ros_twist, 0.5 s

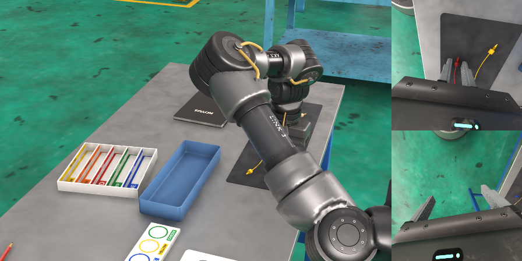R 525 -49 197, 0 0 -100, 0 100 0, 110. L 512 299 20, 0 0 -100, 42 91 0, 22. Base. Camera -668 478 745, 88 2 -47, 2 -100 0

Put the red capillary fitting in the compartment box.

right_twist: {linear: {x: 0.000, y: 0.000, z: 0.000}, angular: {x: 0.00, y: 0.00, z: 0.00}}
right_gripper: {position: 0.110}
left_twist: {linear: {x: 0.001, y: 0.000, z: -0.005}, angular: {x: 0.00, y: 0.00, z: 0.02}}
left_gripper: {position: 0.018}
cmd_vel: {linear: {x: 0.000, y: 0.000}, angular: {z: 0.000}}
